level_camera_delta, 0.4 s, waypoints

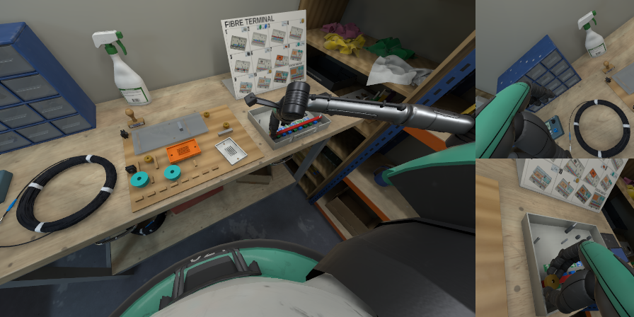R 133 408 407, -2 100 -1, 21 1 98, 17, tips 15 31 124, 23 63 125, 6 64 125, -10 42 56, -22 42 51. L -462 62 133, 0 100 0, 45 0 -89, 96, tips 15 12 123, 21 -106 124, 4 -106 125, -13 -107 122, -28 -104 102. Base. Head -18 52. Camera 1364, 1 82 57, 100 -2 0

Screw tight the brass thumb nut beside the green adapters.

R501500501500517498502t500498500i500501500m500501500r500499500l500500500 L500500500 B500500500
